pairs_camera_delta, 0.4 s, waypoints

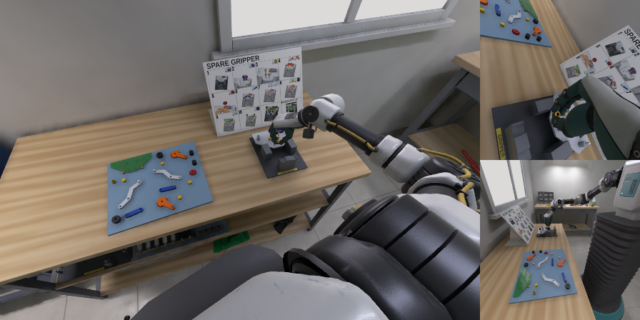R 142 -71 783, -7 57 82, -88 -42 22, 4, tips 14 36 124, 23 54 125, 6 57 126, -10 43 56, -22 42 51. Base. Head -31 53. Camera 1494, 0 -59 -80

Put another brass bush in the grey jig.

position x=+19 y=-21 z=+33 rotation rx=+0.1 ry=+8.9 rz=+11.6 grip=-4 thumb thumb_x=+1 thumb_y=+8 thumb_z=-3 index index_x=-1 index_y=-3 index_z=-1 middle middle_x=+0 middle_y=-4 middle_z=-2 ring ring_x=+0 ring_y=+0 ring_z=+0 little little_x=+1 little_y=-1 little_z=+1 | base forward=+0 left=+0 turn_left=+0.0 | head pan=+0.1 tilt=+0.0
